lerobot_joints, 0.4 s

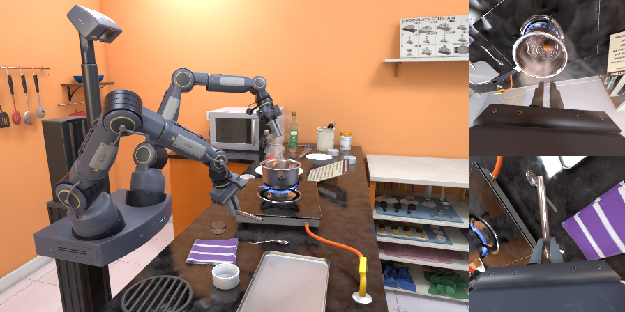R joints -3 42 29 101 -36 35 73, 477 34 974, 16 39 -91, -35 -84 -42, 12. L joints -1 19 -29 69 13 67 128, 552 406 1175, 44 -17 -88, 36 93 1, 11. Torso joints 546. Base. Camera 814 -1003 1430, -30 92 -24, 95 30 -1
{"right_j1.pos": -3.1, "right_j2.pos": 42.3, "right_j3.pos": 28.5, "right_j4.pos": 101.1, "right_j5.pos": -35.7, "right_j6.pos": 35.1, "right_j7.pos": 73.0, "right_grip.pos": 11, "left_j1.pos": -1.2, "left_j2.pos": 19.0, "left_j3.pos": -28.7, "left_j4.pos": 69.0, "left_j5.pos": 12.6, "left_j6.pos": 66.7, "left_j7.pos": 127.8, "left_grip.pos": 10, "t1.pos": 545.9, "forward.pos": 0.0, "left.pos": 0.0, "turn_left.pos": 0.0}

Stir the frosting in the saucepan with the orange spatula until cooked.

{"right_j1.pos": -3.1, "right_j2.pos": 42.3, "right_j3.pos": 28.5, "right_j4.pos": 101.0, "right_j5.pos": -35.8, "right_j6.pos": 35.1, "right_j7.pos": 73.0, "right_grip.pos": 0, "left_j1.pos": -9.0, "left_j2.pos": 14.9, "left_j3.pos": -28.4, "left_j4.pos": 76.9, "left_j5.pos": 6.9, "left_j6.pos": 62.8, "left_j7.pos": 135.3, "left_grip.pos": 0, "t1.pos": 545.9, "forward.pos": -0.2, "left.pos": 0.1, "turn_left.pos": 0.0}
